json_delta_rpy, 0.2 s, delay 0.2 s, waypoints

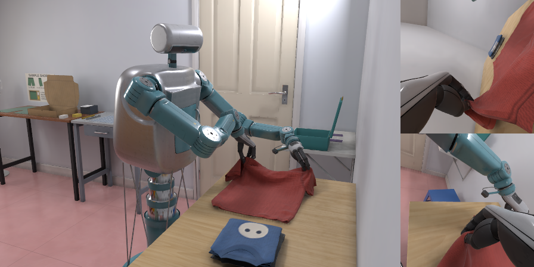R 357 139 87, -12 -9 -99, 77 62 -15, 0, tips 9 48 121, 19 54 125, 3 58 126. L 627 140 91, 53 -38 -75, -18 82 -55, 0, tips 8 -48 121, 19 -52 124, 4 -59 126. Base. Camera 799 -1299 580, -40 88 -24, 91 42 0

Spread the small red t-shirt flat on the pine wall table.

{"right": {"position": {"x": -0.1, "y": 0.3, "z": 1.2}, "rotation": {"roll": 0.3, "pitch": -0.3, "yaw": -6.0}, "thumb": {"thumb_x": 9.5, "thumb_y": 20.3, "thumb_z": -10.8}, "index": {"index_x": 0.9, "index_y": -18.5, "index_z": -8.3}, "middle": {"middle_x": 1.7, "middle_y": -10.8, "middle_z": -5.3}}, "left": {"position": {"x": -0.2, "y": 0.4, "z": 0.6}, "rotation": {"roll": -1.3, "pitch": -7.4, "yaw": -1.8}, "thumb": {"thumb_x": 10.4, "thumb_y": -19.9, "thumb_z": -9.3}, "index": {"index_x": 1.3, "index_y": 13.9, "index_z": -6.6}, "middle": {"middle_x": 0.7, "middle_y": 9.9, "middle_z": -5.3}}, "base": {"forward": -0.4, "left": 0.0, "turn_left": 0.0}}
